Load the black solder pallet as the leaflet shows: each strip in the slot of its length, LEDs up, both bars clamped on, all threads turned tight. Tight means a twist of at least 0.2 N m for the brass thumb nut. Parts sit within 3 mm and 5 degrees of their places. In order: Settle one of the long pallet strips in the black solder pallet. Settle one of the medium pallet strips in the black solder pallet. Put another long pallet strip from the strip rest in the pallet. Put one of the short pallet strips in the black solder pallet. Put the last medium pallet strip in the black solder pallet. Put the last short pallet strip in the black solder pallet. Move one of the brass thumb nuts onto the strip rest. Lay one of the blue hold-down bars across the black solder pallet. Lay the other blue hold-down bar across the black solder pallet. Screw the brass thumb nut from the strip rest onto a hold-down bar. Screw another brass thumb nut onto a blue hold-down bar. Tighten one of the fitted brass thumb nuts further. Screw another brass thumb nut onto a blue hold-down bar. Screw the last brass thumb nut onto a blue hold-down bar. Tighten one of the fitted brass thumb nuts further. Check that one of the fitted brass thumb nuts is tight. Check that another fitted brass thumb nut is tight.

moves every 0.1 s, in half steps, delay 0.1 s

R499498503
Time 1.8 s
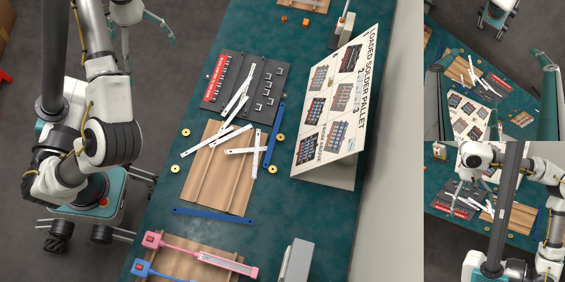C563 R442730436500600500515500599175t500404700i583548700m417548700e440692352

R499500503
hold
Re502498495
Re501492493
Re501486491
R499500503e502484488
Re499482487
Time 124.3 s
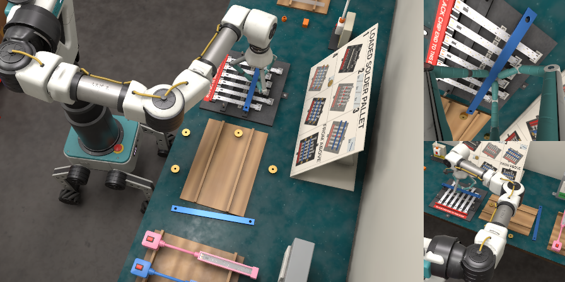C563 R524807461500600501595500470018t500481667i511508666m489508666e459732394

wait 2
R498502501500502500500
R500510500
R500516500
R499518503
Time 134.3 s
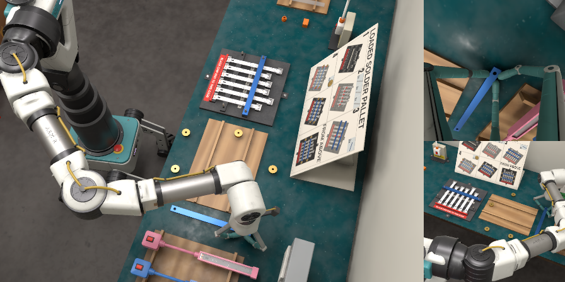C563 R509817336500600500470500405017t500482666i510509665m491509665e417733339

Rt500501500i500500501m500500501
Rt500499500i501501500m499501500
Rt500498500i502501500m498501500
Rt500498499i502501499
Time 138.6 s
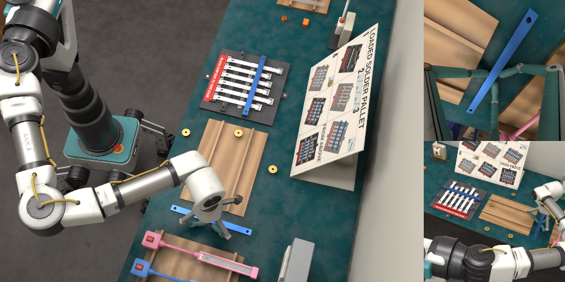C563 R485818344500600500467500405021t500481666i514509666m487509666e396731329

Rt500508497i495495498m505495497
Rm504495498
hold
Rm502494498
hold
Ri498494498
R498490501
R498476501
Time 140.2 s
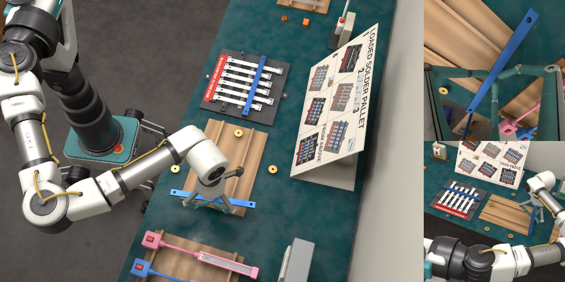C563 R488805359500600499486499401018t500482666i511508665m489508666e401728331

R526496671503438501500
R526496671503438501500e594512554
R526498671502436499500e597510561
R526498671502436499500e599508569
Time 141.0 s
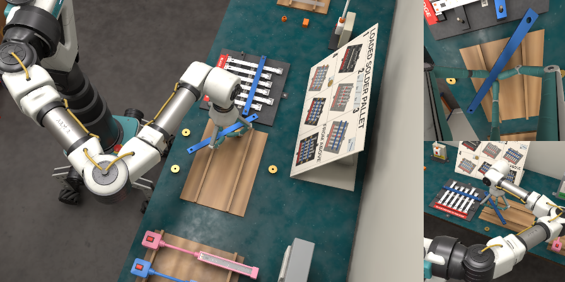C563 R497805413499600500553501415017t500482666i510509665m491509665e431731350

R526496671501436497500e590506612
R526498671502436499500e585504618
R526498665500440500500e577502622
R524498655500444500500e565502618
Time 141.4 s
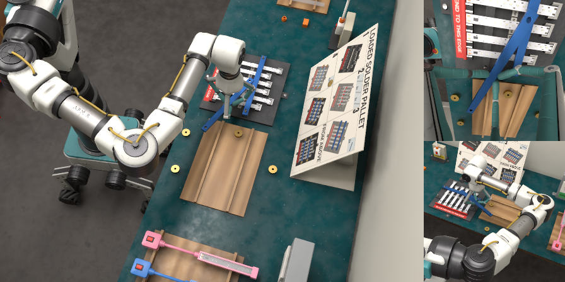C563 R502805440500600500579500439017t500482666i510509665m491509665e446732367

R519496633501452497500e553500606
R515496602501462497500
R509496568501474497500
R505496537
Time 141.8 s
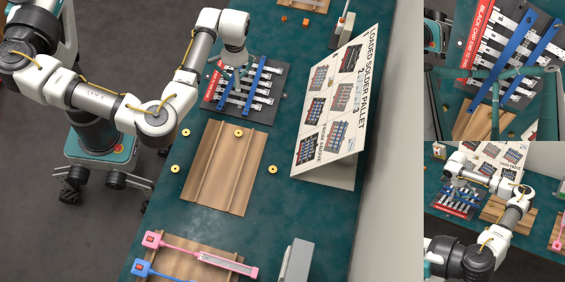C563 R506805462500600500593500463017t500482666i510509665m491509665e456732385

hold
hold
hold
hold
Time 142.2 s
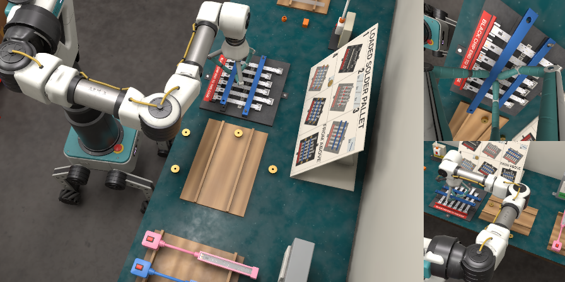C563 R507805466500600500595500469017t500482666i510509665m491509665e457732388

hold
hold
R498500501
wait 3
Ri497495497m502494498
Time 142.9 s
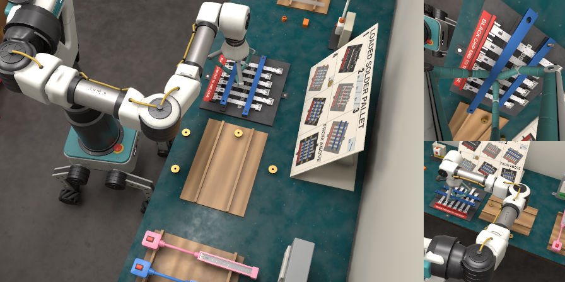C563 R507805466500600501595500469017t500482666i510509665m491509665e457732388

hold
hold
R497504503498500501500
R497508503
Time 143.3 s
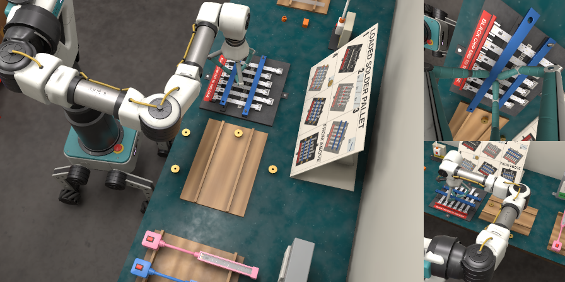C563 R507805466500600501595500469017t500482666i510509665m491509665e457732388

R497514503
R497514503
R496514502
R499514503
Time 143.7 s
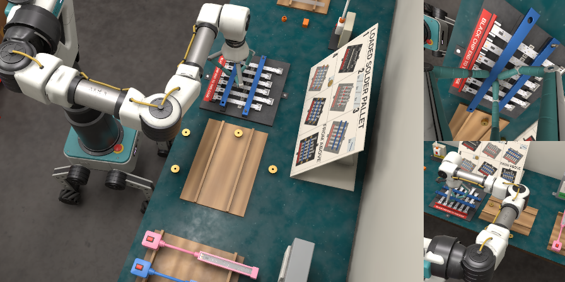C563 R506807466500600500595500469017t500482666i510509665m491509665e457733389

R499516503
R499518503
R496520502
R496518502
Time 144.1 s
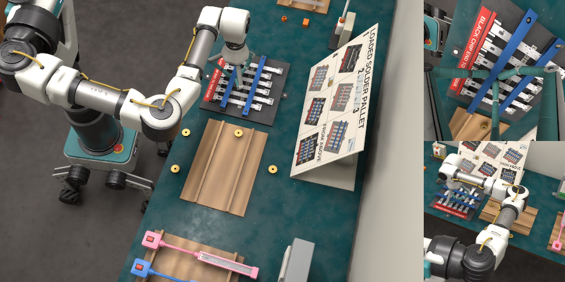C563 R507810466500600500595500469016t500482666i510509665m491509665e457735389

R498512501
hold
hold
R498504501498500501500t500505498i499496499m502496499
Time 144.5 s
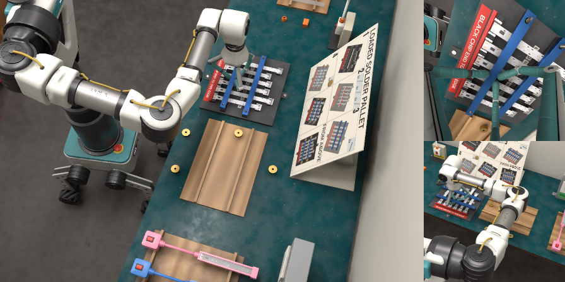C563 R506812466500600500595500469016t500482666i509509664m491509664e457736389

Rt500502499i500499500m501499500
Rt500499500i501500500m499500500
Rt500499500i502501500m498501500
Rt500498500i502501500m497501500
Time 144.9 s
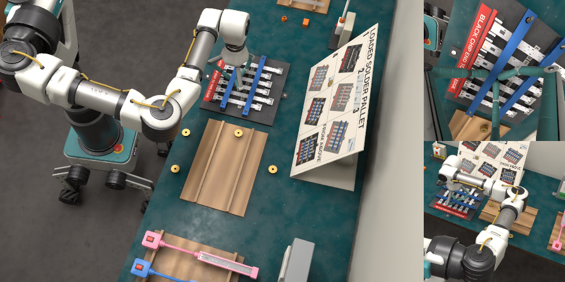C563 R506813466500600499595500469017t500481666i509509664m491509664e457736389

Rt500498500i503501501m497501501
Rt500496500i503502501m496502501
Rt500498500i506502501m494502501
Rt500500501i506501502m494501502
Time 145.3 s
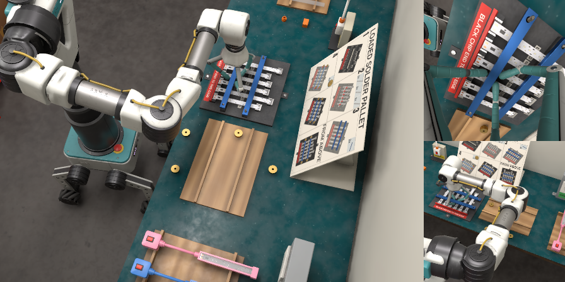C563 R506813466500600499595500469026t500477666i513511665m487511665e457736389

Ri505501502m495500502
Rt500500501i503500502
Ri502500501m498500501
hold
hold
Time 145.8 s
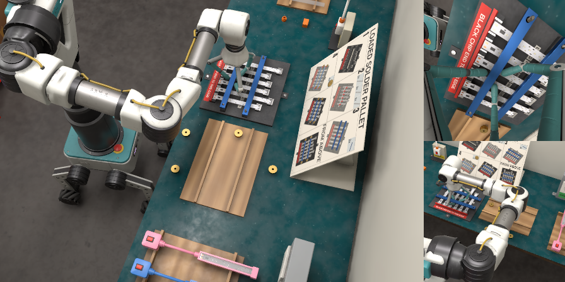C563 R506813466500600499595500469033t500477667i519512667m481511667e457736389

hold
R501498502
R503498501m499501500
hold
R503498501
hold
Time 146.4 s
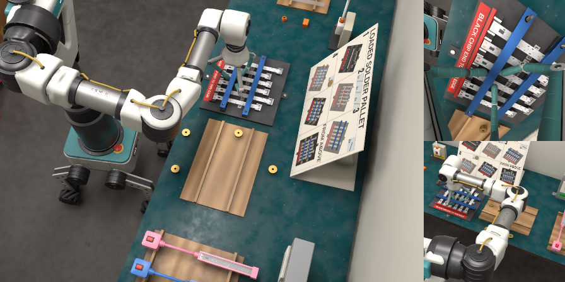C563 R507813466500600499595500469033t500477667i520512667m480512667e457736390

hold
R501498502
hold
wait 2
R496482502t500497500i502501500m498501500
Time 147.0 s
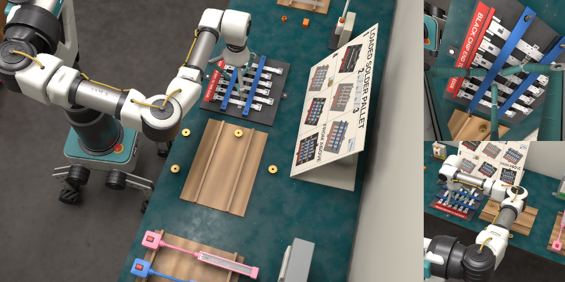C563 R507813466500600499595500469034t500477667i520512667m480512667e457736390

R491466499500494500500
R473452477500472500500
R451452451500444500500e478468431
R427464418500412500500t500501500
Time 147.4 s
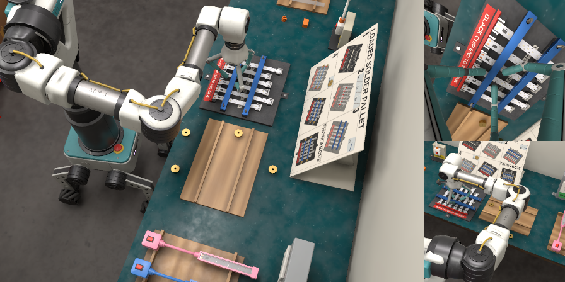C563 R505808464500600499597500476038t500474667i521513667m478513667e457734388

R408478394501388502500
R395488379501374502500
R389494375499366503500
R386498374499362503500e399484369
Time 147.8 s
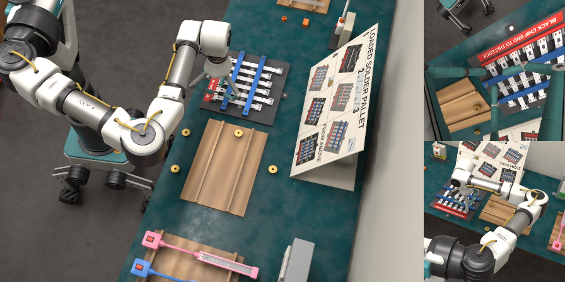C563 R491804447501600500594499535038t500475667i521513667m478513667e448731370

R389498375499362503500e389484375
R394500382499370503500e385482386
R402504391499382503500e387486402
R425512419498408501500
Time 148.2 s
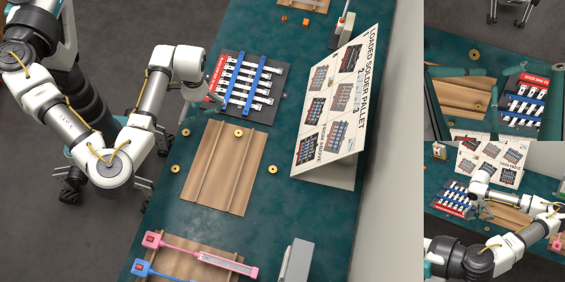C563 R474805427500600500546500589038t500475667i521513667m478513667e432728350

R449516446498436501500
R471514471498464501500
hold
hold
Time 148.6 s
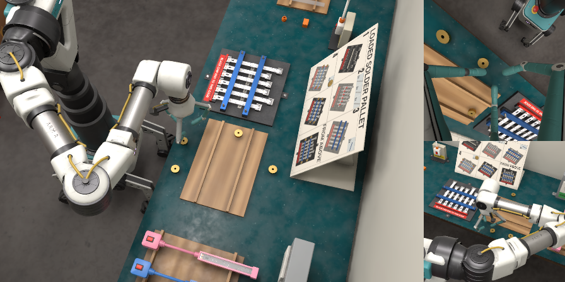C563 R466807418500600500513500599038t500475667i521513667m478513667e420728340

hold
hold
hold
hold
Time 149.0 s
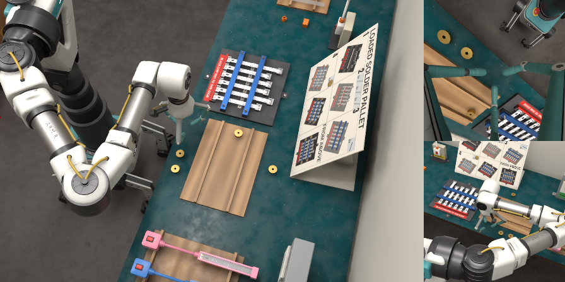C563 R466807418500600500511500599038t500475667i521513667m478513667e419728340

hold
R496498491500488500500
R493498479500472500500
R488498457500450500500
R485498439500432500500
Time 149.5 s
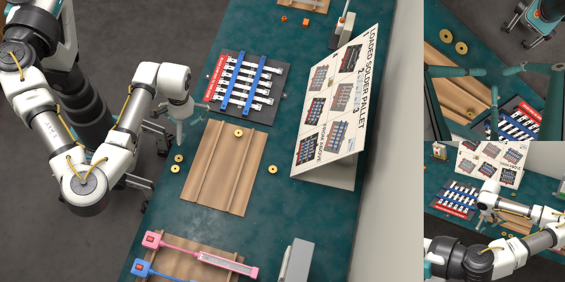C563 R466807416500600500506500600038t500475667i521513667m478513667e418728339

R483498429500420500500
R482498427500418500500
R484498437500428500500
R486498452500442500500
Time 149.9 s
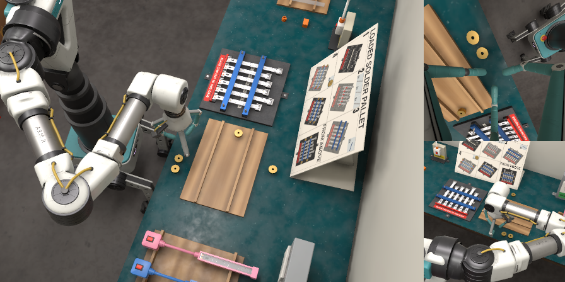C563 R463807406500600500467500594038t500475667i521513667m478513667e408727334

R492498471498462501500
hold
hold
hold
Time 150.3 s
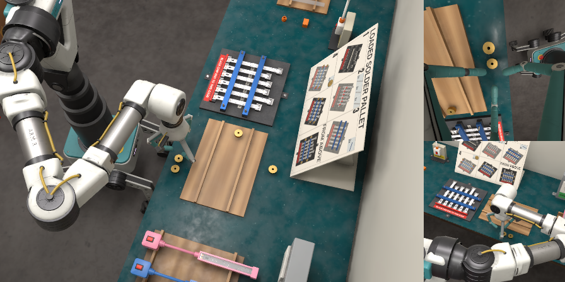C563 R462807400500600500444500583038t500475667i521513667m478513667e402726331

hold
hold
R514490507500488500500e510492504
R537484515500470500500e528488510
R577484528500440500500e564488527
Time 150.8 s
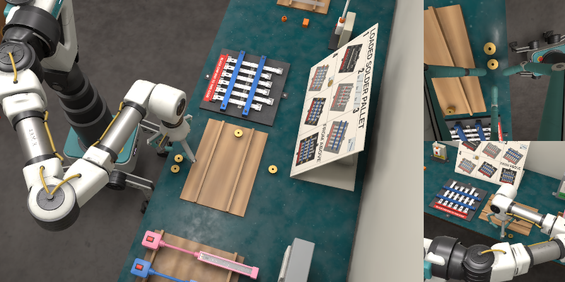C563 R462807399500600500442500582038t500475667i521513667m478513667e403726331

R613488541500414500500e593494546
R641492551500390500500e613496563
R657494558500378500500e622498579
R657496558501376497500e616498584
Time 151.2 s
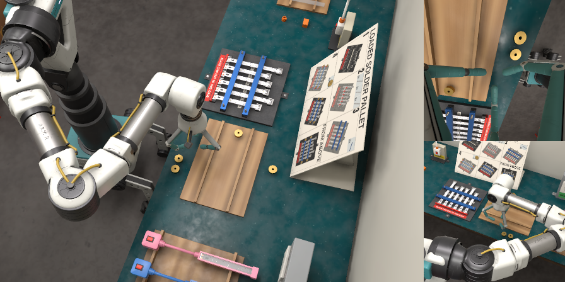C563 R478806404499600500415499552038t500475667i521513667m478513667e416724338

R647496555501384497500e606498588
R621496545501404497500
R588496534501428497500
R552496520501456497500
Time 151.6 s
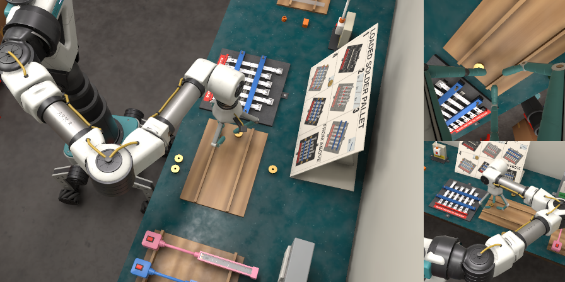C563 R501806413499600500400499491038t500475667i521513667m478513667e434724352

hold
hold
R502498504
hold
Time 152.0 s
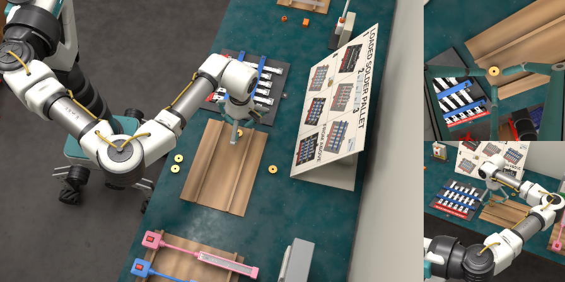C563 R508805415499600500404499473038t500475667i521513667m478513667e438724356

hold
hold
hold
R496510502
R496524502497500499500
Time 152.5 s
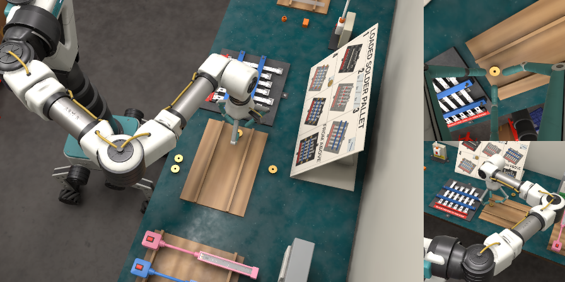C563 R508805415500600500404500473038t500475667i521513667m478513667e438724356

R496536502
R499542503
R499538503
R499532503
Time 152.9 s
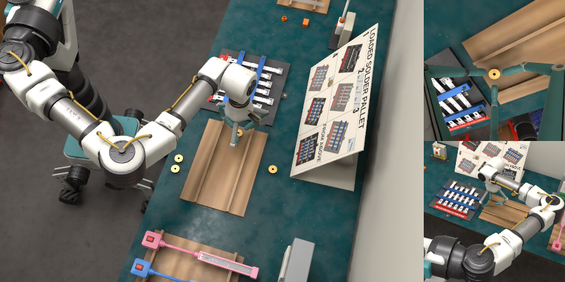C563 R508810415500600500404500473038t500475667i521513667m478513667e439726356

R498520501
hold
hold
hold
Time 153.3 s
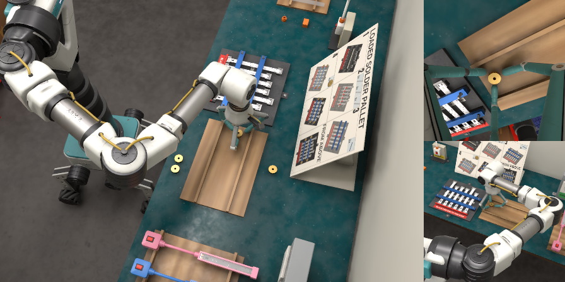C563 R508815415500600499404500472038t500475667i521513667m478513667e439728357

hold
Rt500505500i496498500m504497500
hold
Rt500505500i496498500m504497500
Rt500505500i496497500m504498500
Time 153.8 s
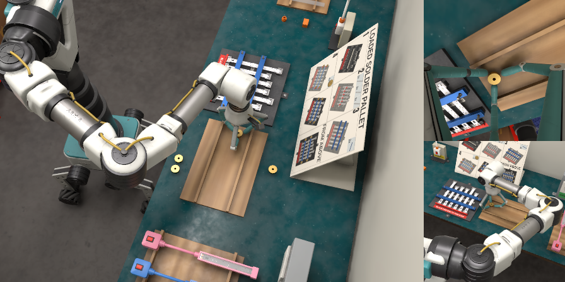C563 R508815415500600499404500473030t500479667i518511667m481511667e439729357

Rt500505500i496497500m504498500
Rt500505500i496498500m504498500
Rt500501499i498499499m502499499
Rt500504496i494496496m506496496
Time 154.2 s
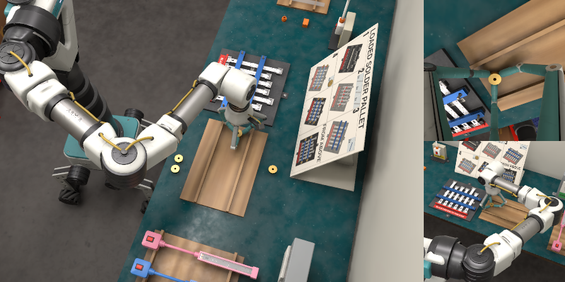C563 R508815415500600499404500473022t500484668i515509668m484509668e439728357

Rt500508494i490494493m510494493
Rt500509495i489494494m511494494
hold
hold
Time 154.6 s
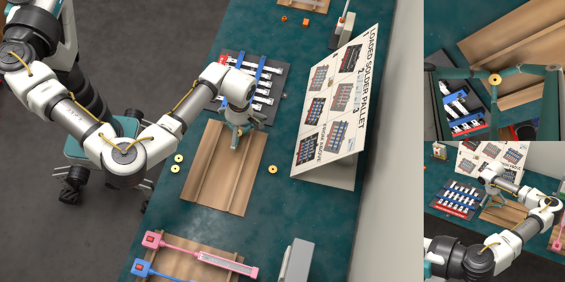C563 R508815415500600499404500473019t500485666i514509666m486508666e439729357

R499482503
R498464505500498500500
R492440516500488500500
R483428533500474500500e505464502
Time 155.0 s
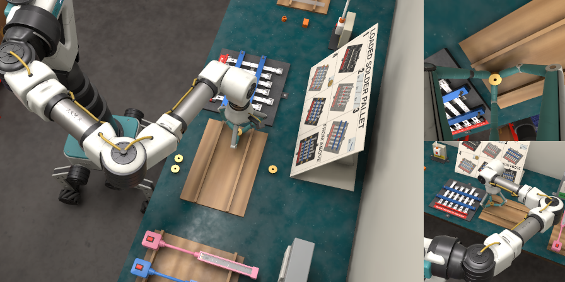C563 R508812415500600500404500472019t500485666i514509666m486508666e439728356

R468436568500444500500e514468513
R456456601500416500500e524476527
R447480618500402500500
R448496613501404502500
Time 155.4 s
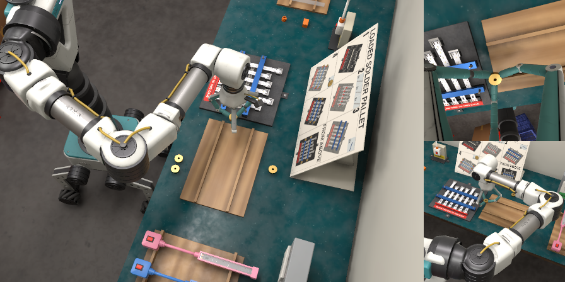C563 R503803426501600500417500443019t500485666i514509666m486508666e440723358

R458510587501424502500
R471518560501448502500
R483514533500472500500
R492508516t500507497i489493494m510496495
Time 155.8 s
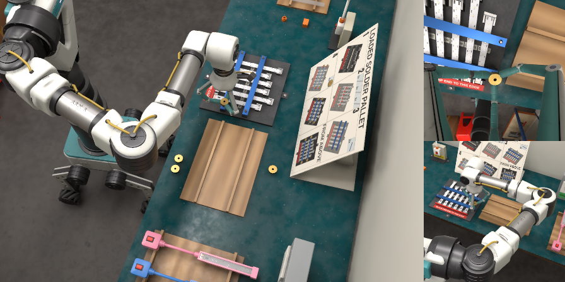C563 R497805439500600500446500416019t500485666i514509666m486508666e445723364

hold
hold
hold
R499504503500498500500
R499510503500496500500
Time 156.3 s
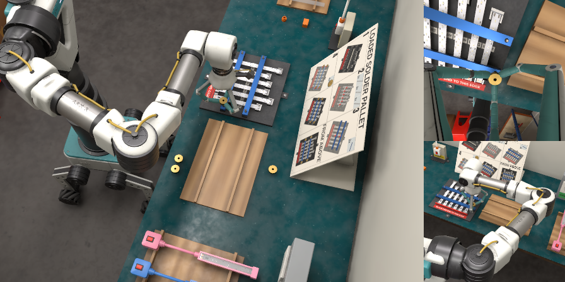C563 R497806440500600500449500414019t500485666i514508666m486509666e446724365

R498514501
R498512501
R498508501
hold
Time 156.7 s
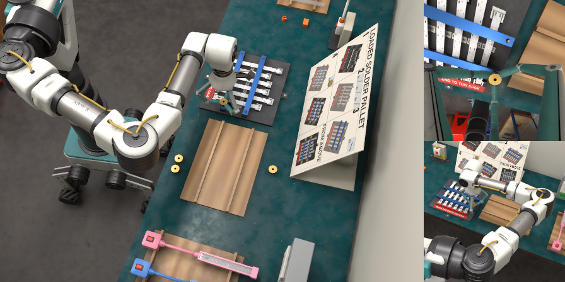C563 R497808440500600500451500413019t500485666i514508666m486509666e446725365

hold
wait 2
R499500503
R499502503500508500500
R499504503500546500500
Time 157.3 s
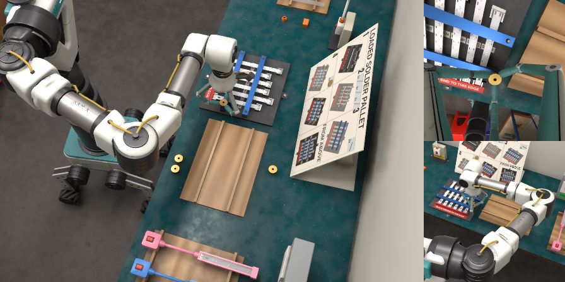C563 R497809440500600500451500413019t500485666i514508666m486509666e446726365

R498504501500592500500e500504500
R500502500500626500500
R500500500500644500500
R500500500500650500500
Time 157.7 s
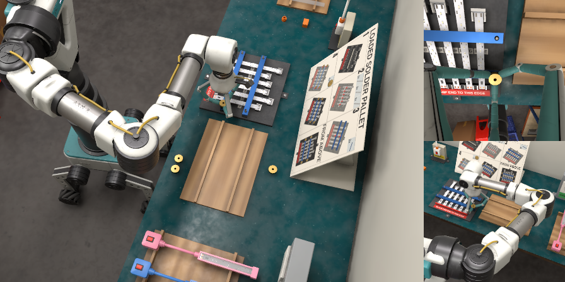C563 R497810440500600500422500438019t500485666i515508666m486509666e446726365

R500500500500652500500
R499500498500652500500e497512497
R497500499500652500500
R497500499500654500500
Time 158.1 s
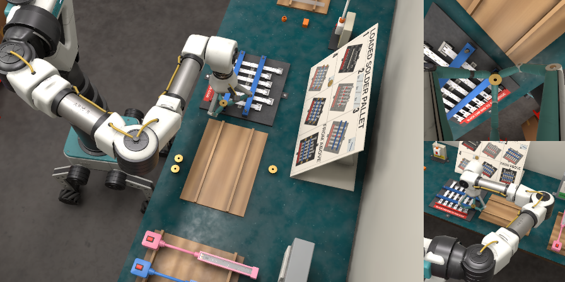C563 R497810440500600500401500515019t500485666i515508666m486509666e445729365

R497500499500654500500
R496500500500654500500e497514497
R496500502500654500500
R496500502500654500500
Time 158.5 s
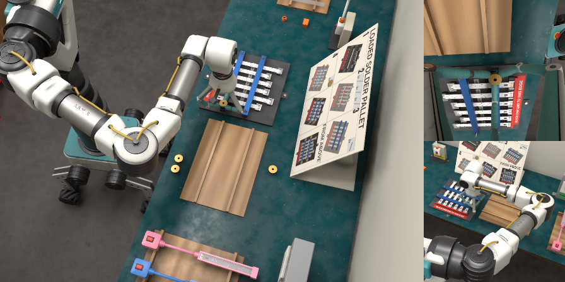C563 R497810440500600500445500583019t500485666i515508666m486509666e445731364

R496500502500652500500m509494495
R494498502500652500500e496514500
R495500504500652500500i488495493
R495500504500654500500
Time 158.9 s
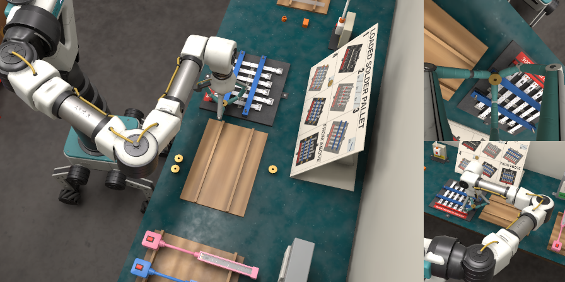C563 R497810440500600500525500597019t500485666i515508666m486509666e444733364

R497500503500654500500e497516499
R497500503500654500500
R498498505500654500500
R498498505502654499500
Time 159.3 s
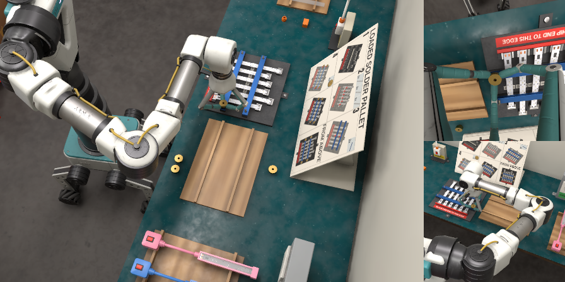C563 R496810440500600500589500546019t500485666i514509665m486508666e444735365

R498498505500652500500e496518500
R500500504500652500500
R500500504500652500500
R500500504499654498500i489494495e496520502
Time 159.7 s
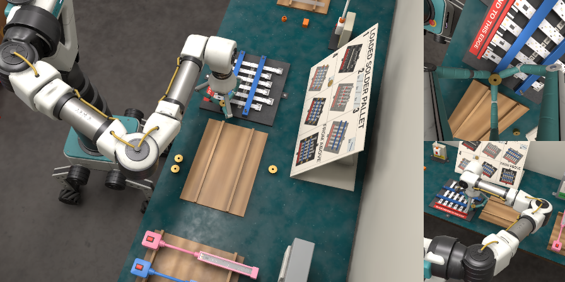C563 R496810440500600500594500465019t500485666i514509665m485508666e444738365

R500500504499654498500
R502500504500654500500
R502500504500646500500
R501500502500606500500e497514503
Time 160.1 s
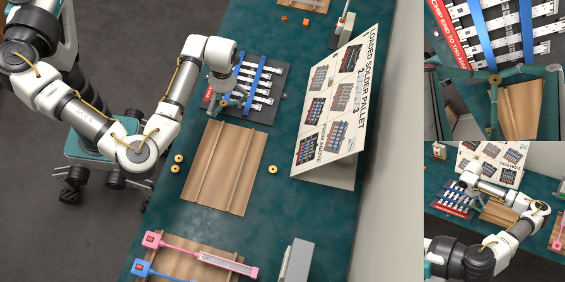C563 R496810440500600500536500407019t500485666i514509666m486508666e443742366

R499500503500562500500
hold
hold
hold
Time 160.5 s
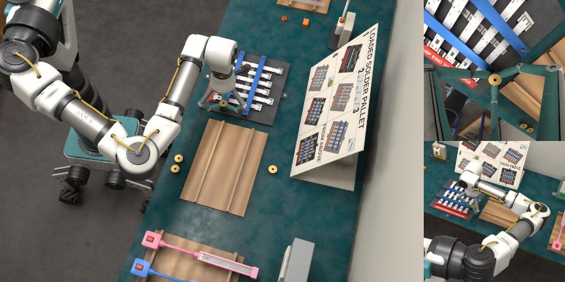C563 R497810440500600500491500400019t500485666i514509666m486508666e443744366

hold
R499500503500496500500t500505498i492495496m508496497
R499500503498484501500t500502499i497498499m503499499
R499498503497442499500t500499500i500500501m499500500
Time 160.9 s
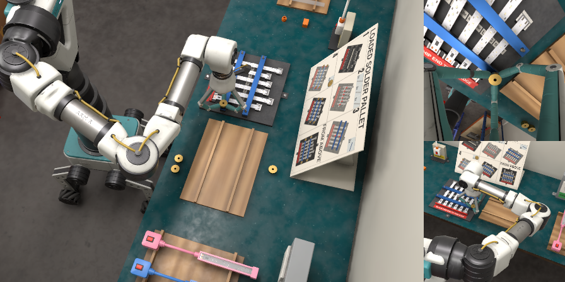C563 R497810440500600501490501400020t500485666i514509666m486508666e443744366

R499500503499396498500t500499500i501501500
R499500503500360500500t500498500m499501500e502480495
R499498503500344500500t500497500i502500500m499502500
R501496502500340500500i502500500m499502500
